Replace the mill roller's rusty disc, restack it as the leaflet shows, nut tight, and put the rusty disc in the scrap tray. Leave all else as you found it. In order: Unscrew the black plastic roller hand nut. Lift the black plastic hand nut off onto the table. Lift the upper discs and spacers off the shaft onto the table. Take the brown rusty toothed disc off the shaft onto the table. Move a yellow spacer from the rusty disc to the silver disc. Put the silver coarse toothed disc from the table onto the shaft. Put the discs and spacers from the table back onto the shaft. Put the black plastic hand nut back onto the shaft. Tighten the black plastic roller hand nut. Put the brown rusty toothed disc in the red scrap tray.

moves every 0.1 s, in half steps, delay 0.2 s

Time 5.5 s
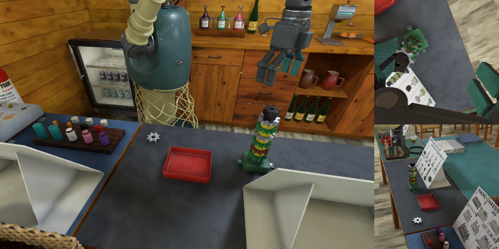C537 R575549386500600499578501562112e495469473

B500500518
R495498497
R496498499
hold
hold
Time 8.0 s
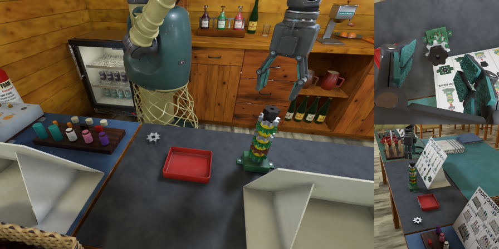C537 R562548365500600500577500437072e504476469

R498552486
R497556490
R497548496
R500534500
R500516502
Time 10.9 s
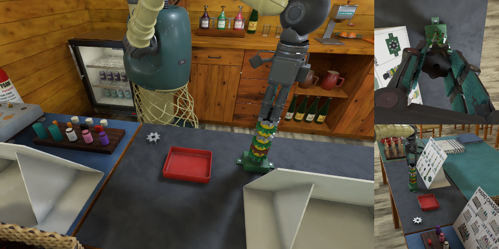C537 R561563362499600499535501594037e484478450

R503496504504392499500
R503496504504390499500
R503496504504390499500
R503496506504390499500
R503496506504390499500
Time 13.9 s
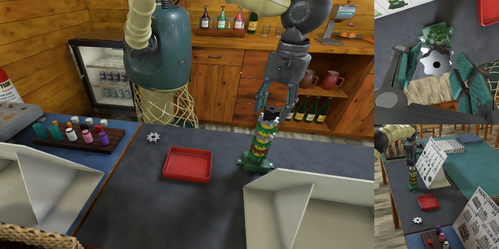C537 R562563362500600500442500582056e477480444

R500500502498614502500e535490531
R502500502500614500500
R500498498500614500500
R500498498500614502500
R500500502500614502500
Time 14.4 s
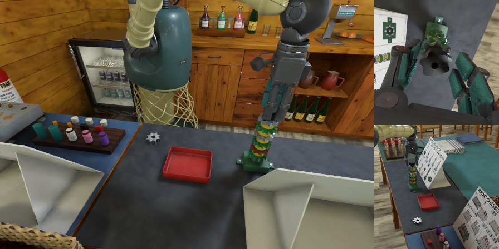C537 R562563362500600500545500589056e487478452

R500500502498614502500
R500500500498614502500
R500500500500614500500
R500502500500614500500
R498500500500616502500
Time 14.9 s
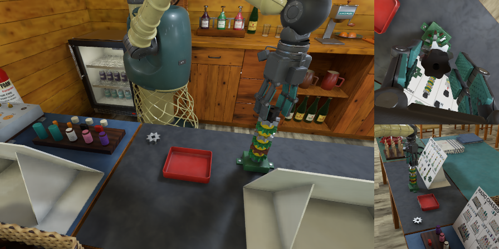C537 R562563362500600500600500501056e499478461

R500500502500612502500
R500500502498612502500
R500500500498614500460
R500500500500580500460
R500500500500534500460
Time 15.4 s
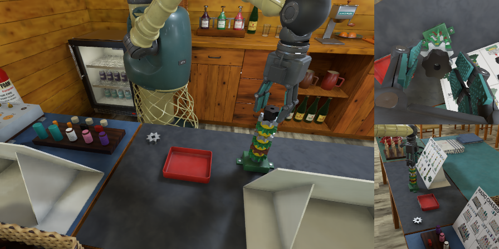C537 R562563362500600500547500412056e511482469

R500498500500506500460
R498498502500498502490
R498498502500464500490
R498498502500416500490
R498498502500390500500
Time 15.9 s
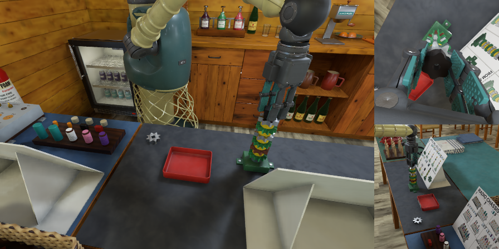C537 R562563362500600500527500404037e511482469

R498498502500384500500
R498498502502384500500
R500498502502382500500e459488472
R500498502502382500500
R500498502502384500500
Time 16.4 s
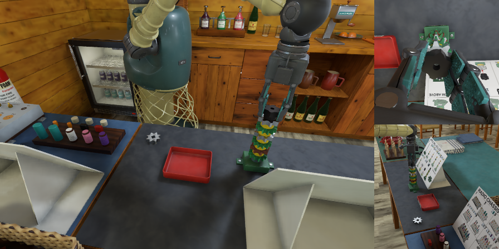C537 R562563362500600499596500472037e501478462

R500498500502386500500
R500498502502384500500
R500498502502384500500
R502498502502386500500
R502498502502386500500
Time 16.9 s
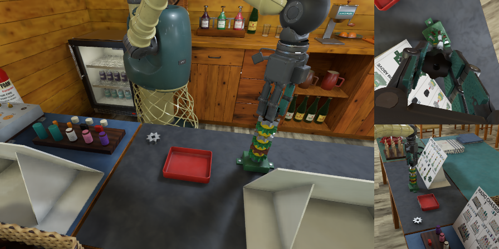C537 R561563362500600499568501573037e488477453

R502498502502386500500
R502498502502384500500
R502498502502384500500
R503498504504386499500
R503496504502386500500
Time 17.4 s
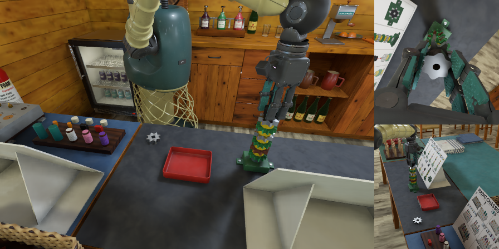C537 R561563361500600499467501594037e477480444

R503496504502386500500
R503496504504386499500
R503496504504388501500
R501496504502388502500
R501496504502390500500
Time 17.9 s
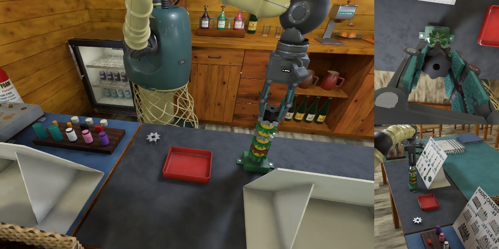C537 R561563361500600499401500515037e468486435

R501496504502392500500
R501496504502414500500
R501496504502460500500
R498496502
hold
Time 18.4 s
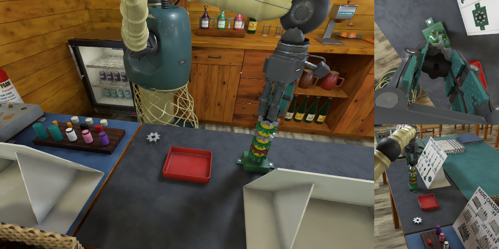C537 R562563361500600499427500432037e463491430

hold
R498496502502500502519
hold
hold
hold
hold
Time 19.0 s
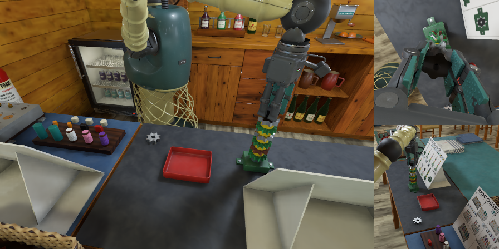C537 R562563361500600499428499431037e463491430

R501496504
hold
hold
R500502500500526500500
R500500502500570500500
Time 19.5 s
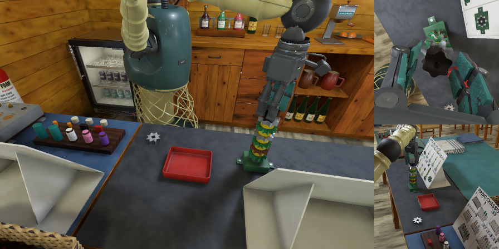C537 R562562362500600500428500431056e464491430

R500498502500598500500
R500498502498608500500
R500498502498608500500
R500498500500608500500e524482525
R500498500500610502500
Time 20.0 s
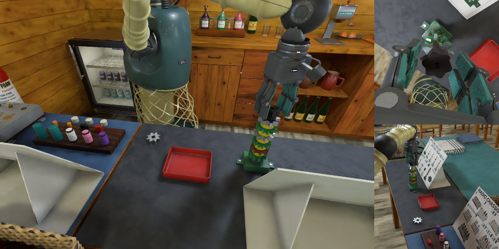C537 R562563362500600500400500499056e469485436

R500500500500612502500
R500500502500614500500
R500498502498614500500
R500498502498616502500
R502500502500614502500
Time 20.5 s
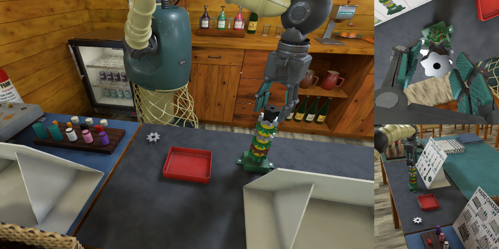C537 R561563362500600500451500587056e477480444

R500500500500612500500
R498500500500614500500
R500500500500616502500
R502500502498614502500
R500500502498612502500
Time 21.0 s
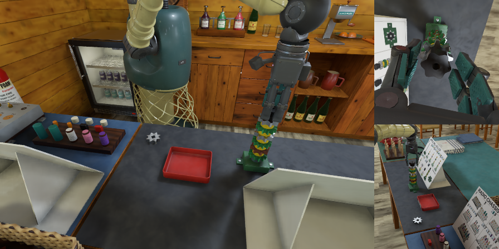C537 R561562362500600500555500583056e489478453

R498498500500614500500
R500498500500614500500
R500500500500616502500
R502500502500614502500
R500500500500612502500
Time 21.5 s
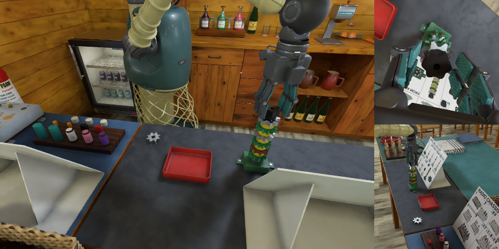C537 R562562362500600500599500490056e501479462

R498500500498614500500
R500500500498614500500
R500500502500600502460
R500500500500556502460
R500500500500516500460
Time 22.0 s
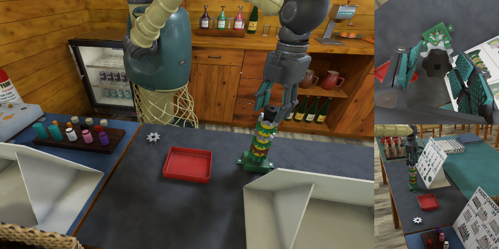C537 R562562362500600500538500408056e512483469

R500498500500502500460
R500498502500500500490
R500498502500498500490
R500498502500484500490
R500498502500442500500
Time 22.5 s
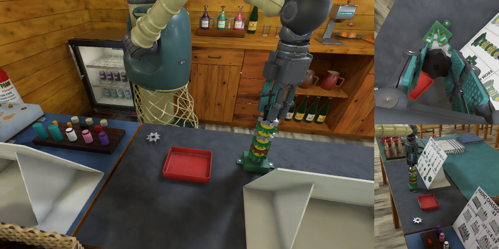C537 R562562362500600500524500403037e513483470

R500498502500402500500
R500498502500386500500
R500498502502386498500
R500498502502386498500
R500498502502386500500
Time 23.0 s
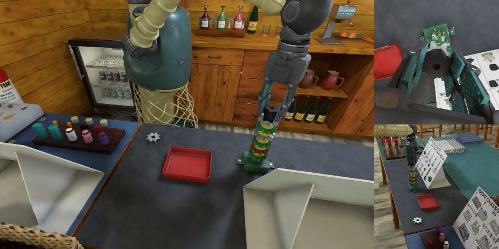C537 R562562362499600499588500453037e504479464

R500498502502386500500
R500498502502384500500
R500498502504384499500
R500498502504386499500
R500498502502386500500
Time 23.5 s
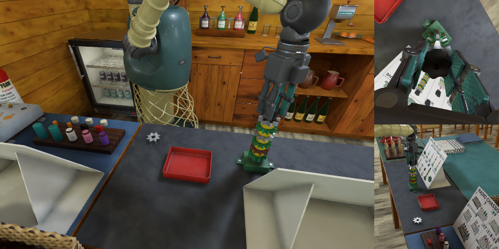C537 R562562362500600499583501556037e492477456

R500498502502386500500
R500498502502386500500
R500498502502386500500
R500498502502384500500
R500498502504386499500
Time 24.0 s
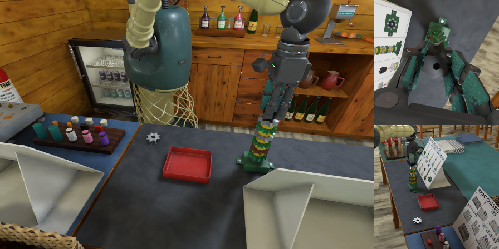C537 R562562361500600499488501599037e480479446

R500498502504386499500
R500496502504386499500
R500496502504390499500
R500496502502392500500
R500496502502390500500
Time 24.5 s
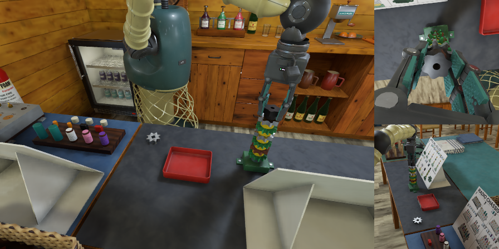C537 R561562361500600499407501536037e470484438

R500496502502392500500
R500496502502392502500
R500496502502396502500
R500496502502432500500
hold
